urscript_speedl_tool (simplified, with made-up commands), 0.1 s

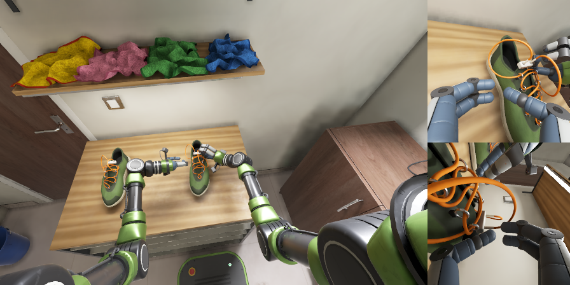R -73 761 523, -91 -7 41, -1 -98 -19, 8, tips 0 -13 129, 12 12 130, -12 12 130. L -163 796 476, 47 64 62, 88 -34 -32, 13, tips 0 16 129, 12 -14 131, -12 -14 131. Base. Camera 1785, 0 80 60, 100 0 0

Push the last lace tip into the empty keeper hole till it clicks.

right: speedl(in_tool([-0.006, 0.024, -0.108, 0.00, 0.00, 0.00]), a=5)
right: rq_move(228)
right: set_thumb([0.000, 0.000, 0.000])
right: set_index([0.000, 0.000, 0.000])
right: set_middle([0.000, 0.000, 0.000])
left: speedl(in_tool([0.000, 0.000, 0.000, 0.00, 0.00, 0.00]), a=5)
left: rq_move(228)
left: set_thumb([0.000, 0.000, 0.000])
left: set_index([0.000, 0.000, 0.000])
left: set_middle([0.000, 0.000, 0.000])
set_base([0.000, 0.000, 0.00])
